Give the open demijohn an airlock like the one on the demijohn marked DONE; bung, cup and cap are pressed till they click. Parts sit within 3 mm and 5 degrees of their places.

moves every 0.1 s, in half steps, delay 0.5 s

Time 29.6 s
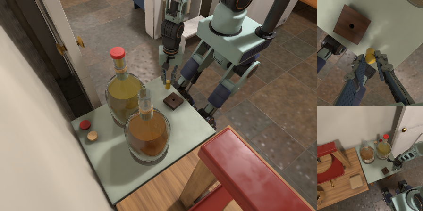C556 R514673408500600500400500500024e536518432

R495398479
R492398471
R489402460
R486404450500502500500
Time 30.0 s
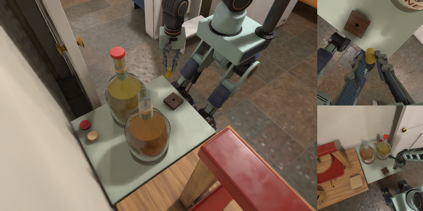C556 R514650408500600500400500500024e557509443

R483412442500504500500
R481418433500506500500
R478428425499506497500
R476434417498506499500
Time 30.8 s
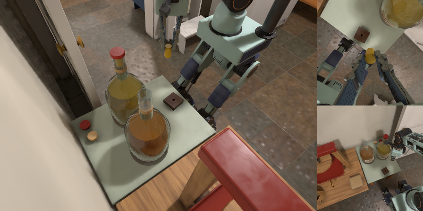C556 R509609390499600501400499504024e569507444

R471456404497506501500
R471458404499506502500
R471462404500508500500
R470464401498508499500
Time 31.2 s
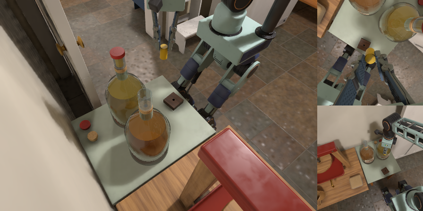C556 R504597371500600501400500508024e555510437

R470472401497506501500
R473482405499504502500
R480504426
R486526450
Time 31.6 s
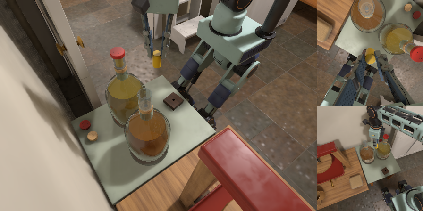C556 R497586348500600501401500514024e542518424

R491522475
hold
hold
hold
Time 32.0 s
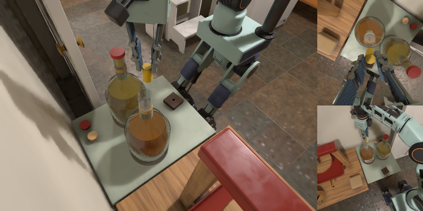C556 R493581330501600501401500517024e533533404

R501510512
R504520522
R504528518
R501536507
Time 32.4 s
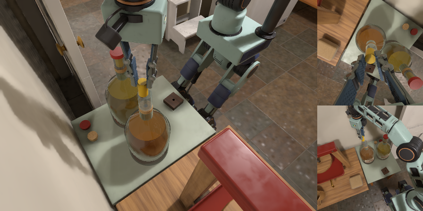C556 R491585326500600501401500517024e532536401

R498542499
R498540499
R500534500
R502526501
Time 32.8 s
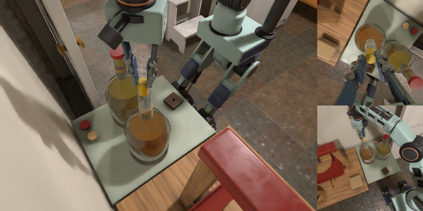C556 R492588329500600500401500517024e533532406

R500516500
R500506500498500499510
R500502500
hold
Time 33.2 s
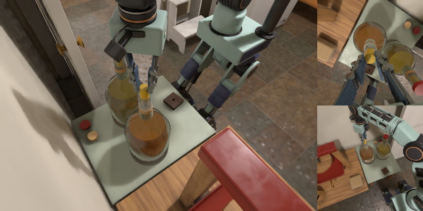C556 R491596329500600501401500517024e532531407

hold
hold
hold
R497468501
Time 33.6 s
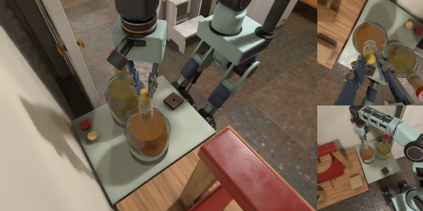C556 R492599329500600500401500517032e532531408

R488440505500502500527
R460446515496504503500
R430474526494506503500e472510515
R413512533492508503500
R410542534490510502500
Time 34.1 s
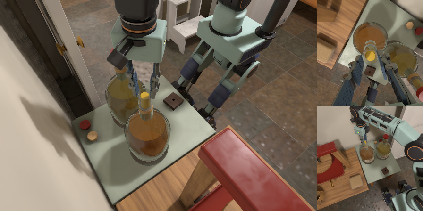C556 R492599329500600500401500517034e532531407

R413558533492510503500
R413558533492508503500
R413558533491508504500
R413556533491508504500
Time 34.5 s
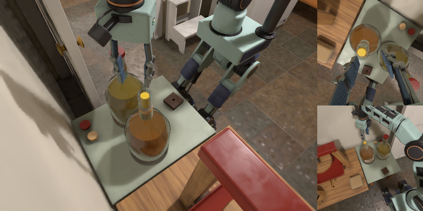C556 R481590333499600496402499520061e528533410

R413558533491508504500
R414562532491510504500
R419568530489510503500
R424572528488510505500
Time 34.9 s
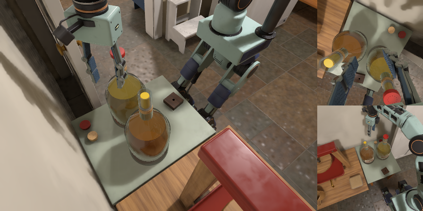C556 R462602340497599490404500527061e520537415

R430578526488510505500
R438584524491510504500
R447590520494506503500
R453596516
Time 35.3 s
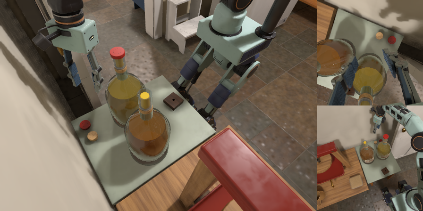C556 R443615347494599484406500533061e511544419

R461600514
R469604511
R480606508
R487608504
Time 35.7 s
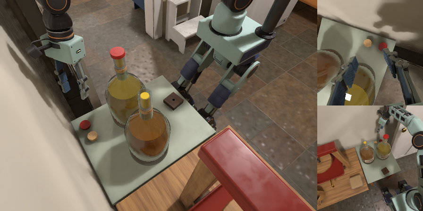C556 R429633353491597477408500540061e503553422

R493606501499502502500
R497606501
R500586500
R498562499
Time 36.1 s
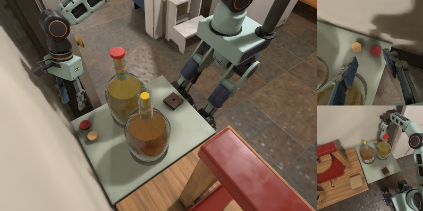C556 R421655356490597477408500540061e497567421

R498532499
hold
hold
hold
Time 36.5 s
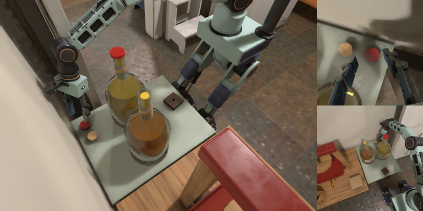C556 R420678356490597477409501541061e494580419

hold
R502522501
R503540504
R503540504
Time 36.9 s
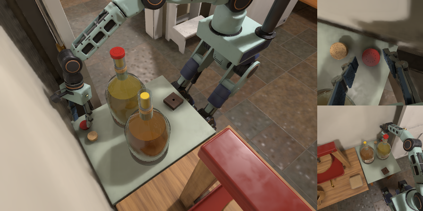C556 R420684356490597476409500541061e494582419

R501522503
R502510501
hold
hold
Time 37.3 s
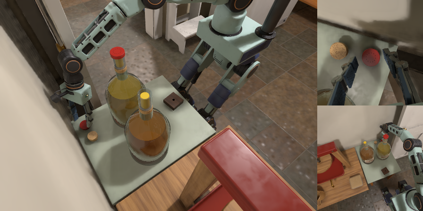C556 R420687356490597477409500541061e493585418

R500500500500500500460
R498500499500500500460
R500500500500500500460
R500500500500500500460
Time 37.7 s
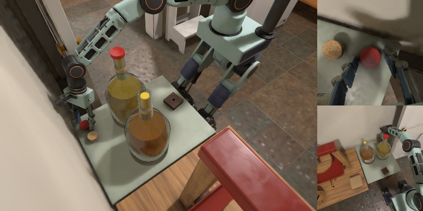C556 R420692357490597476409500541061e493587418

R500500500500500500490
R500500500500500500490
R500500500500500500490
hold
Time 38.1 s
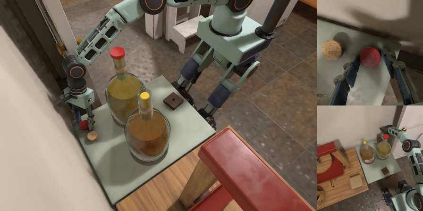C556 R420692357490597476409500541046e493587418

R500500500
hold
hold
hold
hold
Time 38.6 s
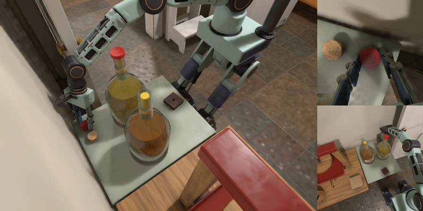C556 R420692357490597476409500541046e493587418

R500470500e499480511
R500438500
R500412500
R502404501
R502396501
R502396501
R504398497502500501500
R508400497
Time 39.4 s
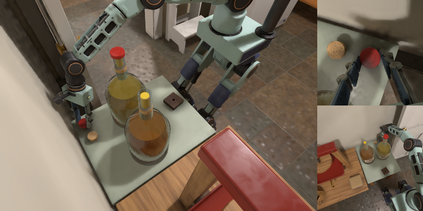C556 R420683357489597476409500541046e494579421

R515396492
R521400491
R530404486
R538406484
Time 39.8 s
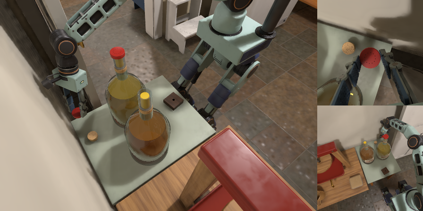C556 R420660357489597476409499541046e497566422

R547410479501500503500
R555416477503500504500
R561424473503500504500
R566430469503498504500
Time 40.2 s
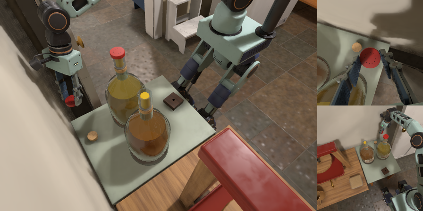C556 R424638355488597477409499541046e503553423

R570436469503498504500
R577440466503500504500e548456498
R582446464503500504500
R583452462503500504500
